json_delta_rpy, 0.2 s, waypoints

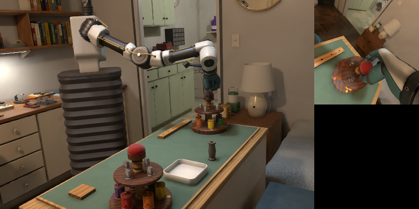R 551 -424 172, 0 0 -100, 41 91 0, 45, tips 16 16 124, 24 76 126, 6 76 126, -10 40 66, -22 39 60. Base. Camera 115 -1718 479, 14 96 -24, 99 -16 -7

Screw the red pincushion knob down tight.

{"arm": {"position": {"x": -0.8, "y": -1.3, "z": 0.4}, "rotation": {"roll": -0.1, "pitch": 0.3, "yaw": 0.7}, "grip": 0.31, "thumb": {"thumb_x": 0.0, "thumb_y": 6.0, "thumb_z": -1.0}, "index": {"index_x": 0.0, "index_y": -3.0, "index_z": -1.0}, "middle": {"middle_x": 0.0, "middle_y": -3.0, "middle_z": -1.0}, "ring": {"ring_x": 0.0, "ring_y": 0.0, "ring_z": -1.0}, "little": {"little_x": 0.6, "little_y": -0.2, "little_z": -0.5}}}
